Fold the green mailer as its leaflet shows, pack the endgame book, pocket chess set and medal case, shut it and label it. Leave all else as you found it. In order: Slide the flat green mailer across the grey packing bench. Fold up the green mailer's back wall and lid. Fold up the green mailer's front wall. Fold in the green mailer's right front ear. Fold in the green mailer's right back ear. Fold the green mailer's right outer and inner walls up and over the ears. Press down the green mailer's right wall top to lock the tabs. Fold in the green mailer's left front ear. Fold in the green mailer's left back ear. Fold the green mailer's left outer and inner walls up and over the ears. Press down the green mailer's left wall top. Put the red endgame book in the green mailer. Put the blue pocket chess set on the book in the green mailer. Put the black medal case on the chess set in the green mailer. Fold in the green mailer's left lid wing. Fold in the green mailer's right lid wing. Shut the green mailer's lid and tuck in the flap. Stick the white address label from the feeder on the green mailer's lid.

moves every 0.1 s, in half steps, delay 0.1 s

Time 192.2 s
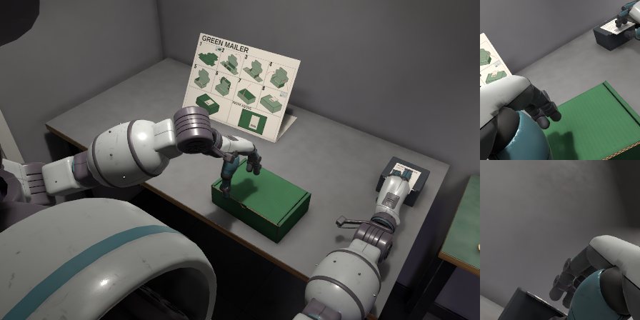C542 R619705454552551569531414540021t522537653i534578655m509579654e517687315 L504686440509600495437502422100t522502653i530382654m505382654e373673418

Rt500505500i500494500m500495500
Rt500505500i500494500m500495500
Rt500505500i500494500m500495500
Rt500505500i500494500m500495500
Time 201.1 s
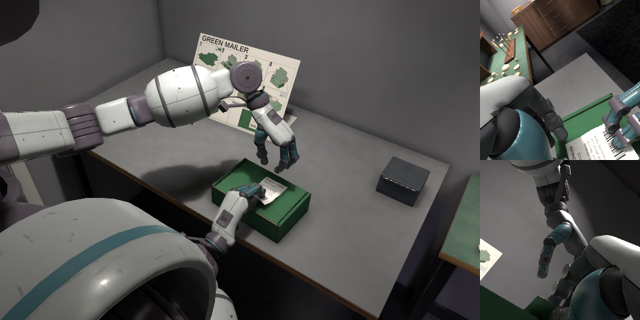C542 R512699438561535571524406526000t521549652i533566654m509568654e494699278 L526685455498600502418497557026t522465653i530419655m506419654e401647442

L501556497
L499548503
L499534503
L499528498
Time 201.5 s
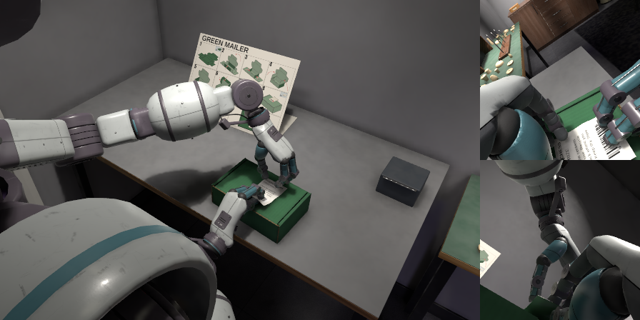C542 R512699437562534570523406525000t521549652i533566654m509568654e494699278 L527696454498600502418498557026t522465653i530419655m506419654e401651439

L499526498
L500522500
R500502500 L501518502
L500518500
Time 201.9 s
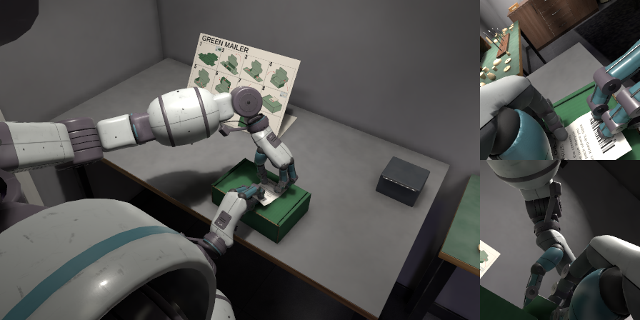C542 R512699437562534570523406525000t520549652i533566655m509567653e494699279 L527701453498600501418498557026t522465653i530419654m506419654e401653437

hold
hold
R501498502t500502500m500499500 Lt500499500
Rt500499500i500499500m500499500 Li500498501
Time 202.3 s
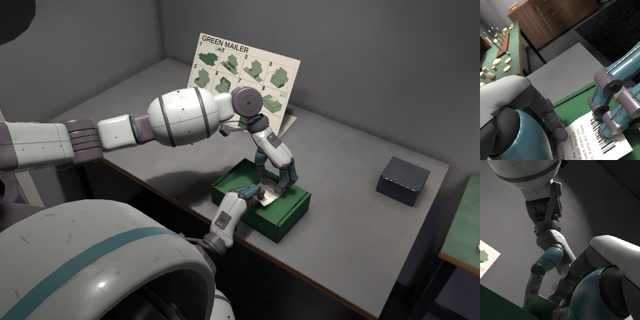C542 R512699437562534570524406525000t520550652i533567655m509567654e494699279 L527701453498600501418498557026t522466653i530420654m506419654e402652437

R501496502i500501500m500501500
R501494502t500499500
R501494502t500499500i500502500m500502500 Li500497501
R501494502t500498500i500502500m500502500
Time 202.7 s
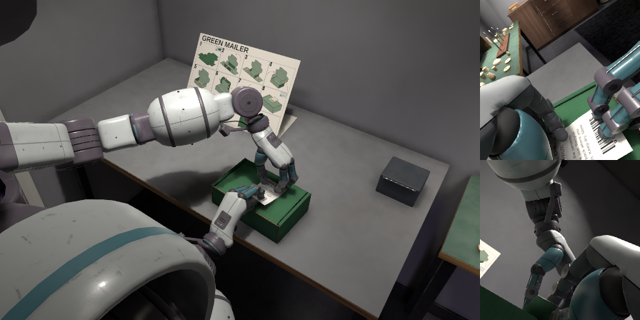C542 R512699437562535570524406525000t520548653i534567655m509568654e493699278 L527701453498600501418498557026t521466653i530420654m506419654e402653437

R503494501t500495500i500505500m500505500
R501494502t500490500i500510500m500509500 Lt500498500
R496496495t501489500 Li500496501
R491498490t501489500m500505501
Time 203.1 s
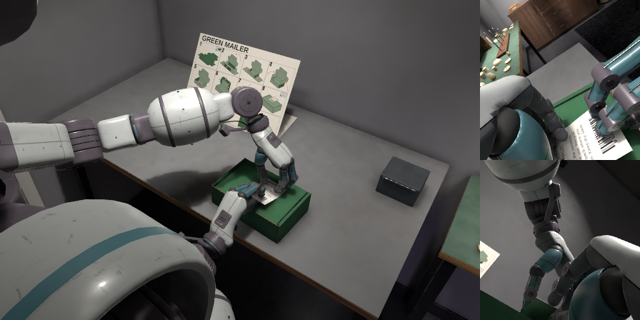C542 R512698437562534570523406525009t521543653i533572655m509573654e493699278 L527701453498600501418498557026t521466653i530420654m506419654e402653437

R484502484t501491500 Lt499498500
R479504481t500491500 Li500496501
R481504479 Lm500500501
R484502482t499492500
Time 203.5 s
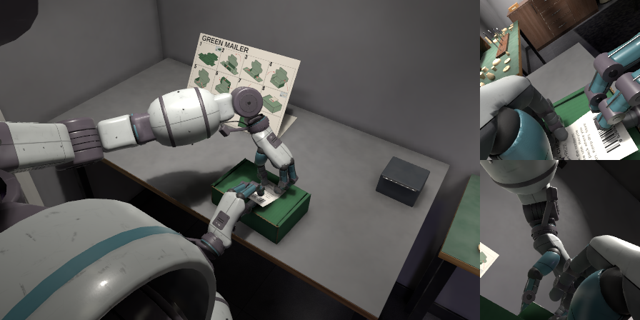C542 R511697435562535570524406525020t522538652i534578655m509578655e492700276 L527701453498600501418498557024t522464653i530419655m506419654e402653437

hold
Lt497501500
Rt498493501 Lt496502500
R492504494 Lm500498501
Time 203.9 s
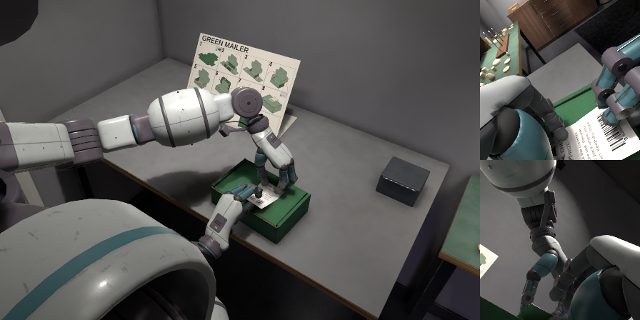C542 R509697433562534570523406525021t523537652i534578655m509578655e492700275 L527701453498600501418498557023t523463653i530419655m506420654e402653437

Rt498493502
R504504505 Lt496503500
R507504510e509498508 Lm500498501
R509504510 Lt497503500i499496501
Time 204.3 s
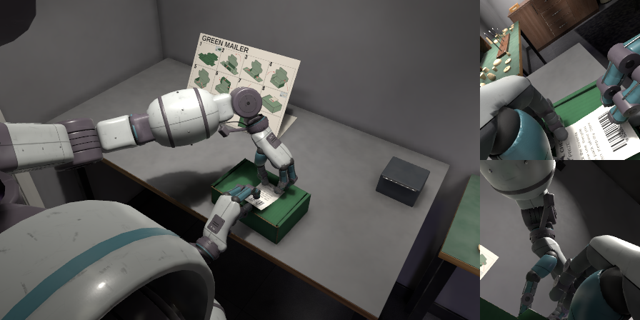C542 R508697433562534570523406525022t521536653i534578655m509578655e491700274 L527701453499600501418498557024t521464653i530419655m506420654e402653437

R509506510t499495502 L501516502t498503500
R509506510 Lm500498501
R509506508t500496502 L501514502t500503500m500497501
R506504506t500497501 L501508502
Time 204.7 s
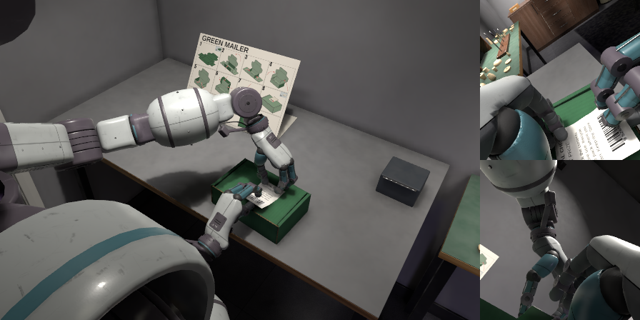C542 R509696434562534570524406525023t520535654i534578655m509578655e492700276 L527701453499600501418498557026t519465653i530419655m506419654e401653437

R506500504 L501500502
R503496503t501497500 L503490501t502499500
R502494499t501498500 L503482501t502498500i500498500
R499494498t501501499 L500484500i501502499m500501499
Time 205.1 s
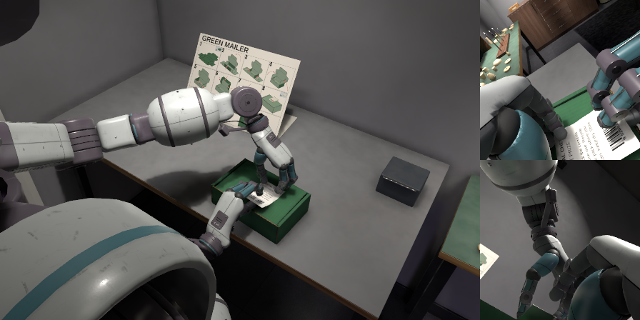C542 R510696435562535570524406525024t520534654i534578655m509578655e492700276 L527700453498600501418498557031t519468653i529416655m506417655e401653438

Rt501504499 Li501503499m500502499
Rt500504499
Li500502500m500501500
Rt500502500
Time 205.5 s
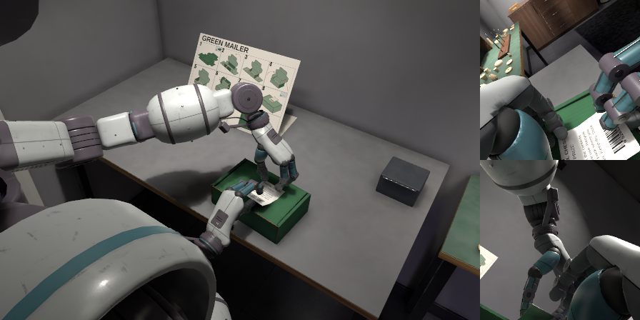C542 R510695435562534570523406525022t521536653i534578655m509578655e492700276 L527698453498600502418498557027t521466653i530418655m506418654e401652438

hold
R499506498 L499506498
hold
R499506498
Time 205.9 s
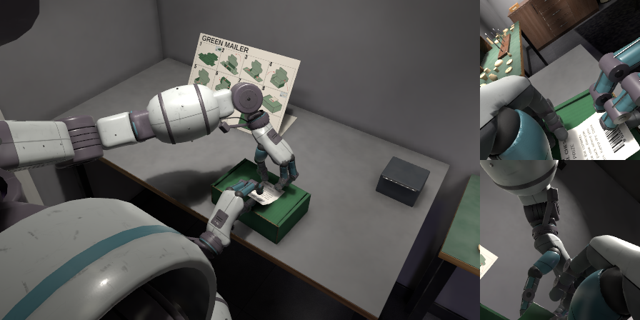C542 R510695435562534570523406525020t521538653i534578655m509578655e492700276 L527698453498600502418498557027t521466653i530419655m506419654e401652438

hold
hold
hold
R501502502
R504502505
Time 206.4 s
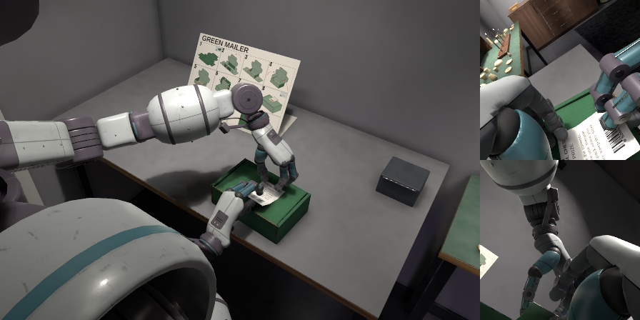C542 R510695435562534570523406525020t521538653i534578655m509578655e492700276 L527698453498600502418498557027t521466653i530419655m506419654e401652438

R506504506
R506504506
hold
R501500502 L502502499
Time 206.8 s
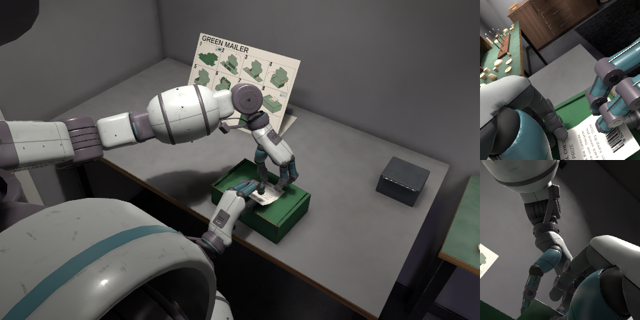C542 R511696436562534570523406525020t521538653i534578655m509578655e493700277 L527698453498600502418498557027t521466653i530419655m506419654e401652438

hold
L500502500
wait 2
R500500500
R500498500
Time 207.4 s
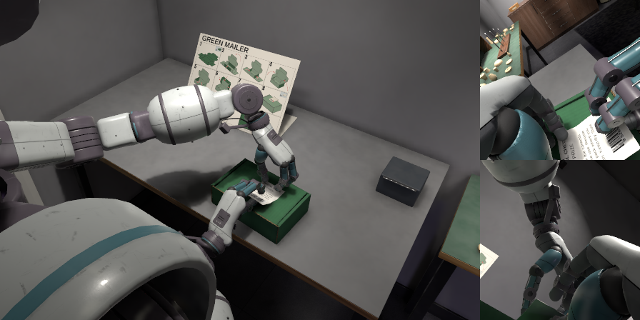C542 R511696436562534570523406525020t521538653i534578655m509578655e493700277 L527698453498600502418498557027t521466653i530419655m506419654e402652438

hold
hold
hold
R500504500t500504500i500496500m500496500
Rt500506500i500495500m500495500
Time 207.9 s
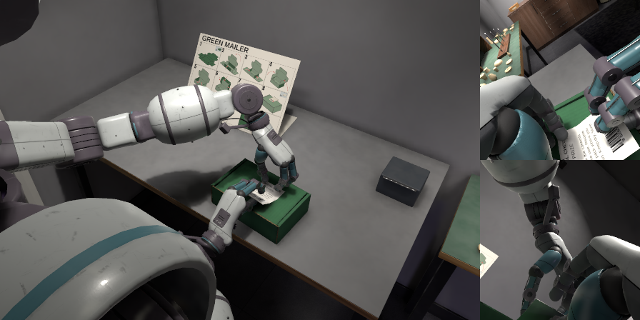C542 R511695436562534570523406525020t521538653i534578655m509578655e493700277 L527698453498600502418498557027t521466653i530419655m506419654e402652438

R498506501i500494500m500495500
R498506501t500505500i500494500m500495500
R499506498t500505500i500494500m500495500
R499506498t500505500i500494500m500495500
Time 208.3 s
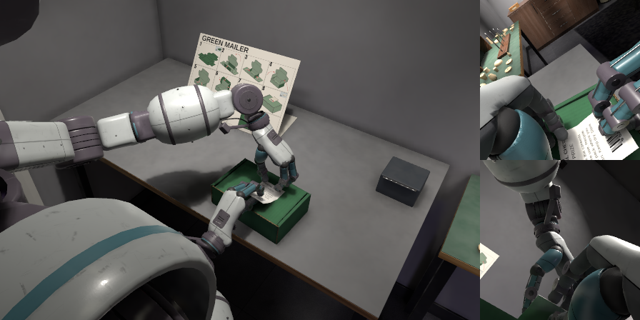C542 R511696436562534570523406525009t522544654i534572655m509573655e493700277 L527698453498600502418498557027t521466653i530419655m506419654e402652438

R500506500t500505500i500494500m500495500
R500506500i500497500m500498500
Rt500504499i499497499m500498499
Rt500508497i499497498m500497498
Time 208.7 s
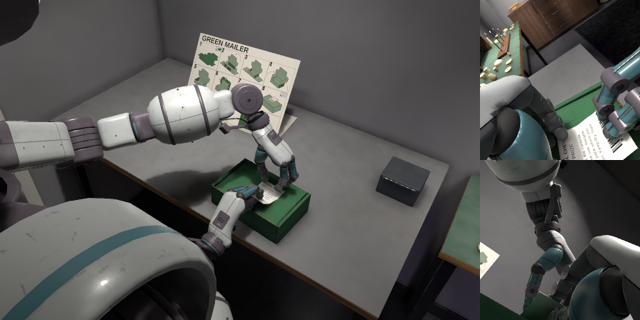C542 R511697436562534570523406525000t522548654i534566655m509567655e493700277 L527698453498600502418498557027t521466653i530419655m506419654e402652438

hold
Rt501508498i499495499m500496499
R500502500i499495499
hold
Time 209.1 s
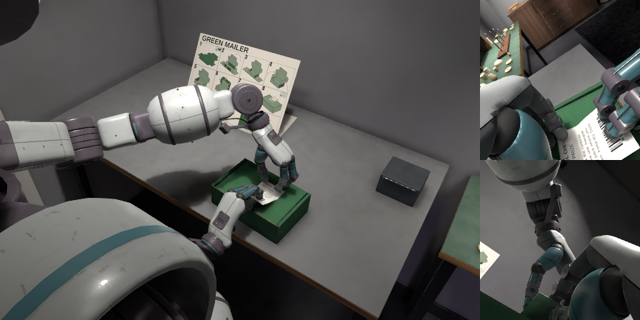C542 R511698436562534570523406525000t522550653i534566655m509567654e493700277 L527698453498600502418498557027t521466653i530419655m506419654e402652438

hold
R504500505
R506498506
R507498508
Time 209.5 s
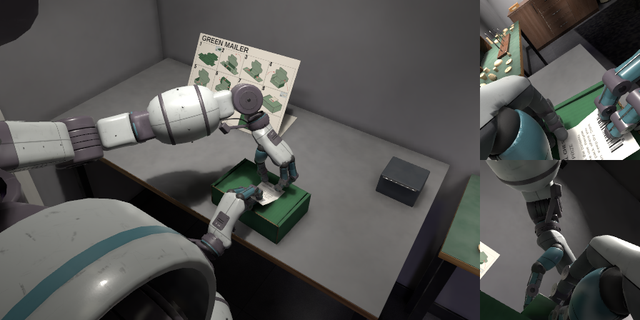C542 R511698436562534570523406525000t522549654i533565655m509566655e493700277 L527698453498600502418498557027t521466653i530419655m506419654e402652438

R506498506
R504498505
hold
hold
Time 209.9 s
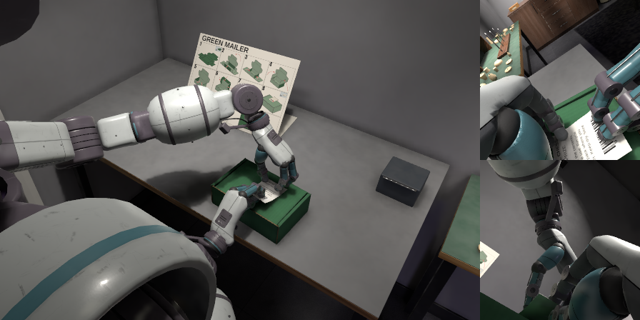C542 R513697438562534570523406525000t522549654i533565655m509566655e493699279 L527699453498600502418498557027t521466653i530419655m506419654e402652438

hold
R501502504 L502498499
R504502507 L504498499
R507502508e509498510 L504500501500502500500
R506504506 L503504503
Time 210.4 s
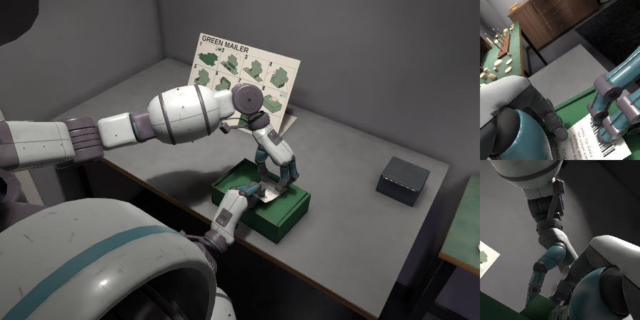C542 R513697438562534570523406525000t522549654i533565655m509566655e493699279 L527698453498600502418498557027t521466653i530419655m506419654e402652438

R504502505 L503506503
L503510501
L500514500
L498518501
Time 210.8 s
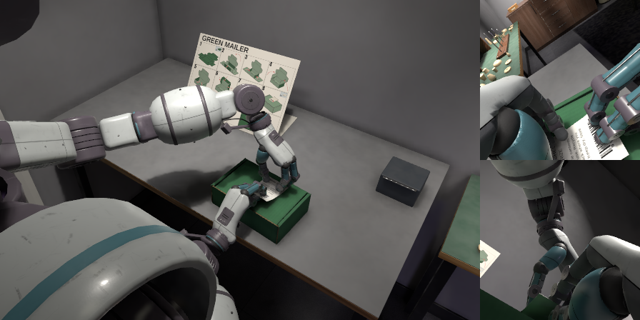C542 R514698439562534570523406525000t522549654i533565655m509566655e494699280 L528699454498600502418498558027t521466653i530419655m506419654e403652438

L500518500
L500520500
R500502500 L498520501
Li500498501
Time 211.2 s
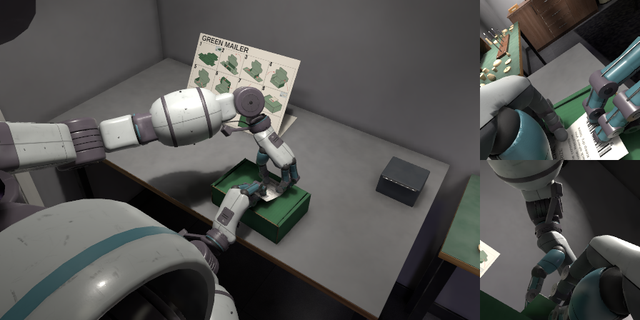C542 R514698439562534570523406525000t522549654i533565655m509566655e494699281 L528701453499600501418498557026t521466653i530420654m506420654e403652437

Lt501498500i500500501
Lt501495499i500502500m500501500
Rt500506498i500497499m499497499 Lt501493499i500503499
R503494503t500502500i500499500m500499500 Lt501494499i500502499
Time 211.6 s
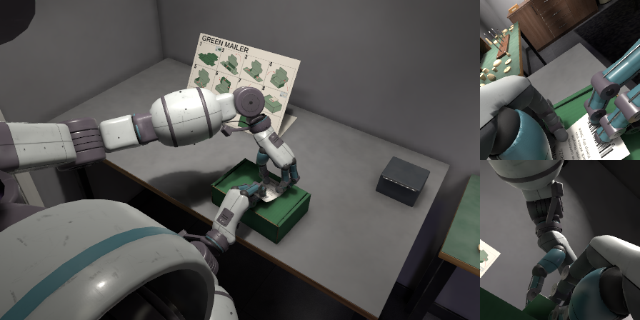C542 R513698439562535570524406525000t522549654i534565655m509566655e494699280 L528701453499600501418498557025t521466653i530421654m506420654e403653437

R503492503t500499500i500501500m500501500 Lt500497500i500501500
R503490503 L496520501t500498500i500499500
R504492505t500499500i500501500m500501500 Lt500499500
R504492505t500499500i500502500m500502500 Lm500499500
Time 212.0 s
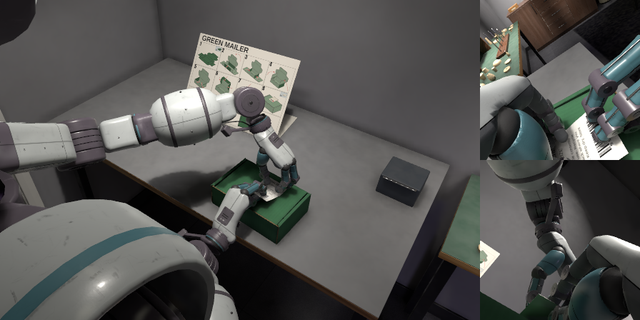C542 R514697439562535570524406525000t522547654i534566655m509567655e494699280 L528701453499600502418498557022t521463653i530422654m506420654e403653437

R501492504t500497500i500504500m500504500 Lt500500501i500499501
R501492504t499493499i500507500m500506500 Lm500499501
Rt499490499i500509500m500509500 Lt500499500m500500501
R503496503t499490498i500509500m500508500
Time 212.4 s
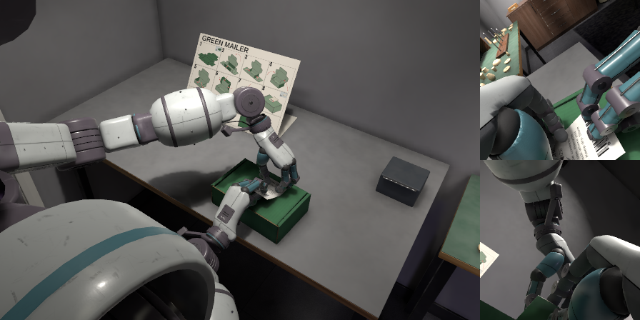C542 R514696440562534570524406525006t522544654i534570655m509571655e494699281 L528701453498600502418498557022t521463653i529422654m506420654e403652437

Rt500492498 Lt500500499
R501498502i500503500 Li500498500m500499500
Lt500501500
Rt500501500
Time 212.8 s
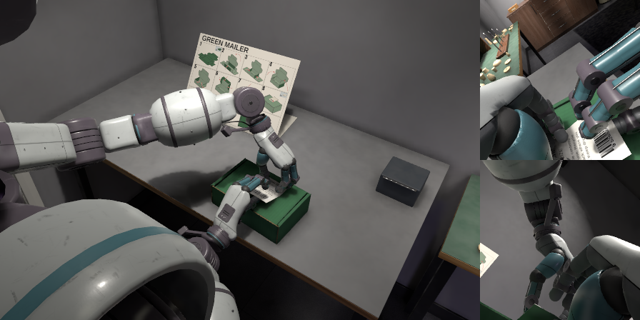C542 R514695440562534570523406525025t521533652i534578655m509578655e494699281 L528701453499600502418498557022t521464652i529422654m506421654e403653437

R500500500t500502500 Lt500498501i500499501m500500501
Rt500503500 Lt500495499i500501500
R497500497t500504500 Lm500501500
R494500496 Lt500497499
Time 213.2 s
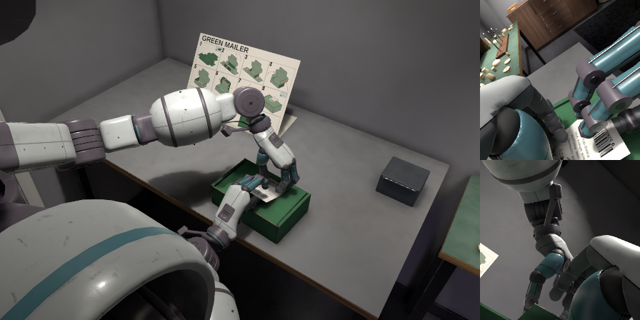C542 R514695440562534570523406525025t522534652i534579655m509579655e494699281 L528701453499600502418498558021t521463653i529422654m506420654e403653437

R494500494t499505500 Lt500499500i500499500
R493500492t499505500 Lt500501501m500499501
R494500494t499505500
Rt499505500 Li500499501
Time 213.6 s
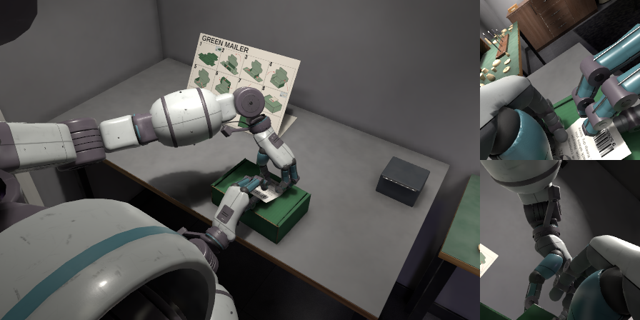C542 R514695439562534570523406525023t522535654i534579655m509579655e494699280 L528701453499600502418498558019t522460652i530422653m506421653e403653437

Rt499505499 Lt500502501
Lt500503501i500498501
Rt499504499 Lm500498501
R495500497 Lt499504501
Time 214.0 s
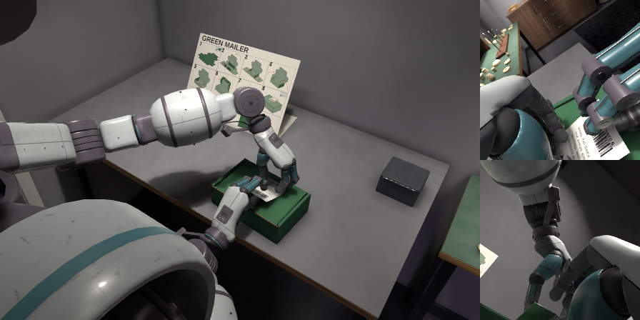C542 R513695439562534570523406525020t521538654i534579655m509579655e494699280 L528701453499600502418498558018t522460652i530422654m506421653e403653437

R494500494
R493500492t500503499
R491502492 Li500497501
R491500490t500504498
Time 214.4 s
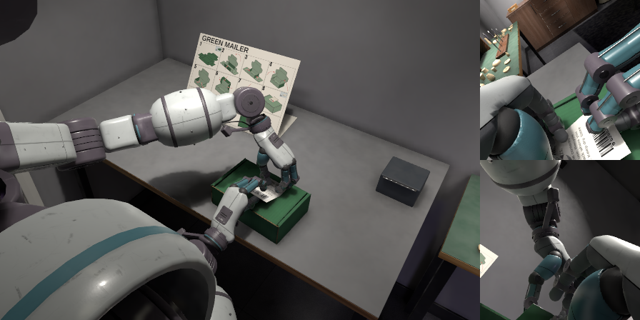C542 R513695438562534570523406525021t521537654i534579655m509579655e493699279 L528701453498600501418498558018t522460652i530422654m506421653e403653437

R491500490
R491500492498500501500
hold
Rt500505498
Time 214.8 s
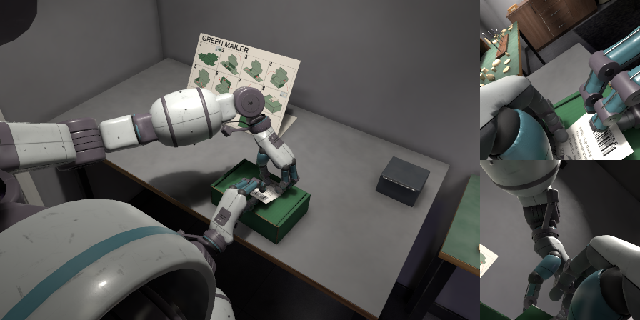C542 R512695437563534570523406525022t521537653i534579655m509579655e493699278 L528701453498600501418498558019t523461653i530422654m506421653e403653437

hold
Rt500505498
R494500496
R492500494t500504499
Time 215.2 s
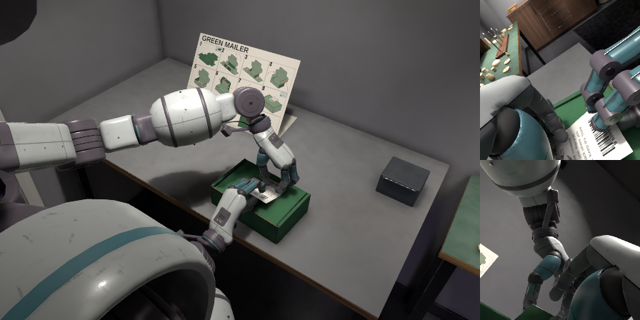C542 R512695437562534570523406525020t521538653i534579655m509579655e493699278 L528701453498600501418498558019t523461653i530422654m506421653e403653437

R491498492
R489498491
R489498491t500502500
R496502495t500498501
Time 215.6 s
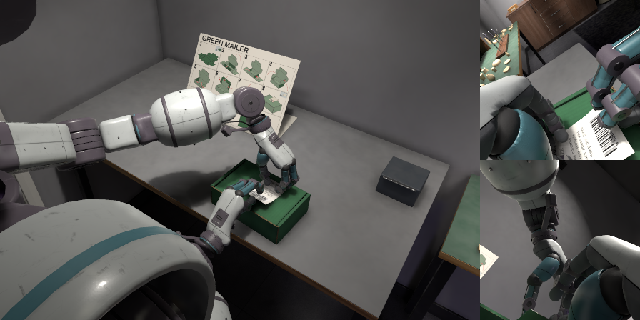C542 R510695435562534570523406525017t521541652i534579655m509579655e492700277 L528701453498600501418498558019t523461652i530422654m506421654e403653437

R500504500t500497501
hold
R501502502
hold
hold
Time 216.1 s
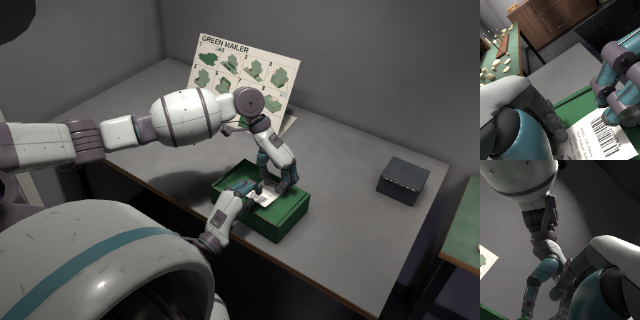C542 R509695434562535570523406525020t521539653i534579655m509579655e491700276 L528701453499600502418498557019t522461652i530422654m506421654e403653437

Rt500499500
R503504503
R504504505
hold
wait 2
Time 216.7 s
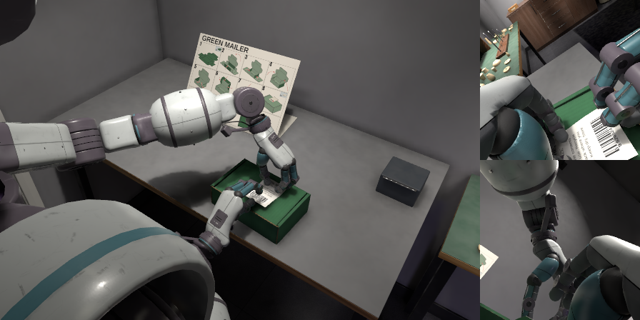C542 R510695435562535570523406525021t521538653i534579655m509579655e491700276 L528701453499600502418498557019t522461652i530422654m506421654e403653437

R494502494t500496500i500503499m500503499e504500492
R486500483t500493500i500507499m500507499e501500483
R482494470t500490501i500510500m500510500e495500472
R485484461t500489500i500511500m500511500 L499516503
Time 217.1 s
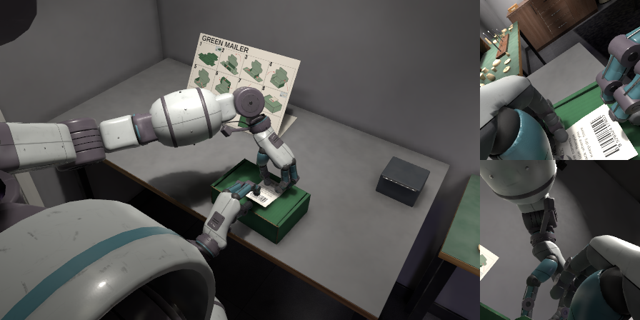C542 R508695432562535570524406526029t521533653i534583654m509583654e492700274 L528701453498600501418498557019t522461652i530422654m506421654e403653437

R501474445t500491500i500509500m500509500 L497506503
R520462431i500505500m500505500 L496494501
R537452427 L496486499
R542452434e535482434 L496480493t500502500i500499500
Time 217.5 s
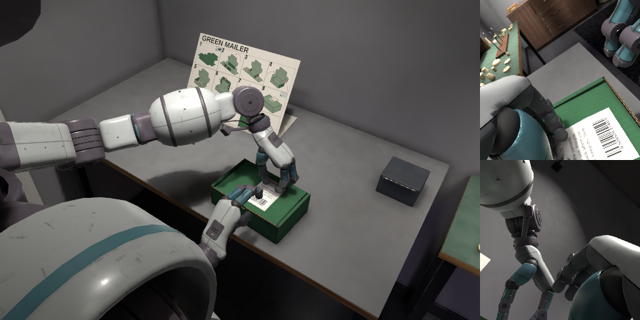C542 R509688419562535570524406526049t521523653i534593654m509593654e492699263 L527700453498600502418498557024t521464653i530420655m506419654e403653437

R527470460 L482488478e476496504
R508494485 L472504467
L477514476
L489522491498498501500
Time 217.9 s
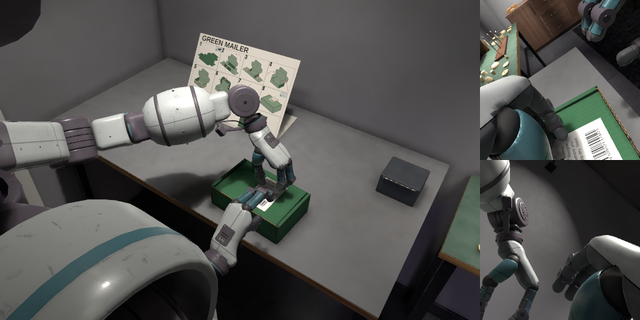C542 R514682412562535570524406526050t521523653i534593654m509593654e497696253 L524698449498600502418497557026t521465653i530419655m506419654e398652438

L497524499
L502524499
L501516497
hold
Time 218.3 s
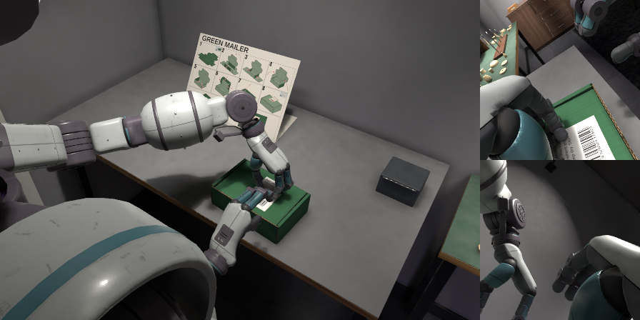C542 R514682412562535570523406525050t521523653i534593654m509593654e497696254 L523701448498600502418498557025t521466653i530420654m506420654e397654437

Lt500499500m500498501
L500510500i500498501
L500498500
L497486497m500498501
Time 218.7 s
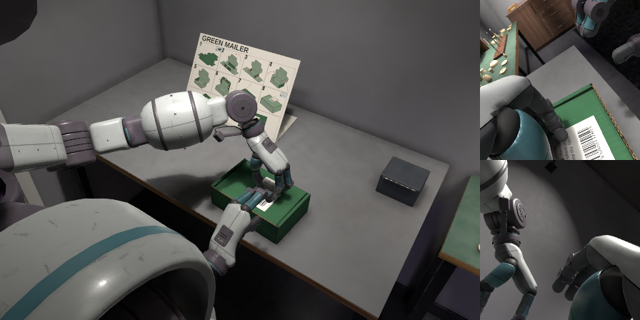C542 R513683412562535570524406526050t521523653i534593654m509593654e496696254 L523701448498600502418498557025t521466653i530420654m506420654e397654437

L486482482i501498500m500498501
L474488471i501500500m500500499
R499502498 L477510476m500501500
L491522490i500501500
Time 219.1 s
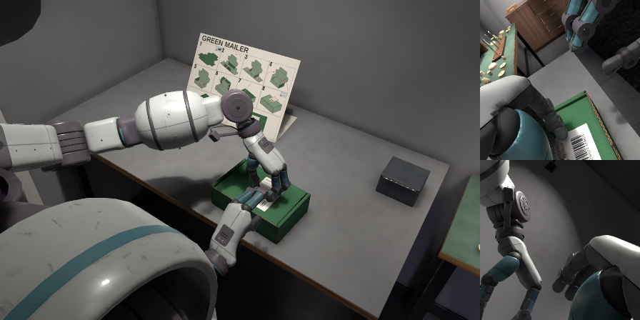C542 R514682412562535570524406526050t521523653i534593654m509593654e497696254 L520699444498600502418497557027t521465653i530418655m506418654e393654437

L499524498
L503520501
Lm500499500
Li499499500
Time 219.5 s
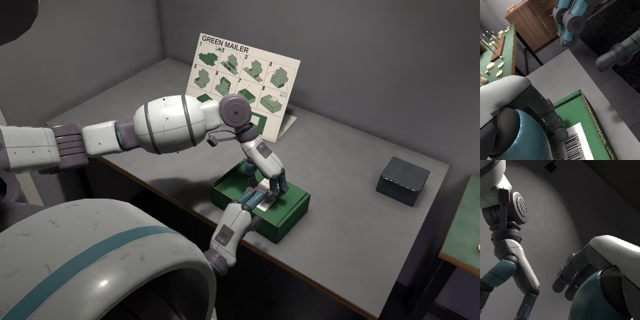C542 R514682412562535570523406525050t521523653i534593654m509593654e497696254 L519701443499600501418498557025t521465653i530420655m506420654e392655436

hold
L498510501i499498500m500498501
L500498500
L497484499t501501500m500498501
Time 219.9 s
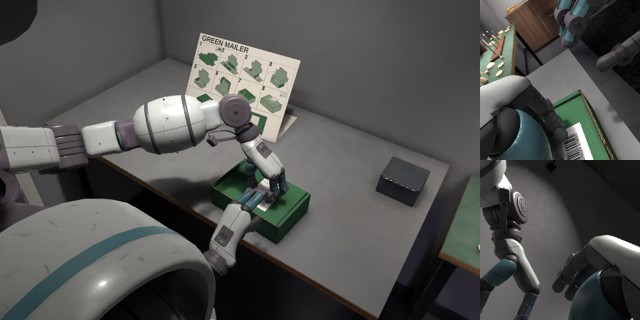C542 R514683412562535570524406526050t521523653i534593654m509593654e497696254 L519701443498600501418498557025t521465653i530419654m506420654e392655436

L487480485
L477486474i501500500
L479510475m500501500
L493520490
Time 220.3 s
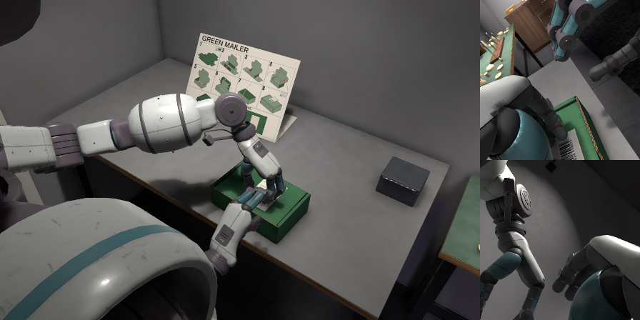C542 R514683412562535570524406526050t521523653i534593654m509593654e497696254 L516699440498600502418497557027t522466653i530418654m506418655e389655436

L499524498i500501500
L503518501
L501512502
hold
